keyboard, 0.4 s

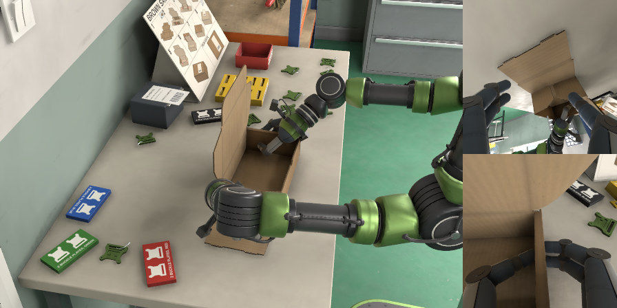R 63 848 1177, -71 66 25, 27 -7 96, 5, tips 0 -12 129, 12 12 130, -12 10 130. L 13 796 853, 24 81 53, -67 -25 69, 91, tips 0 54 146, 12 -53 147, -12 -54 147. Base. Camera 868, -1 60 80, 100 1 0

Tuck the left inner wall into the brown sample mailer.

R> x5 L> a6 f9 s9 k11 e28 j17 x37 thumb 0 -15 -13 index 0 15 -13 middle 0 15 -12
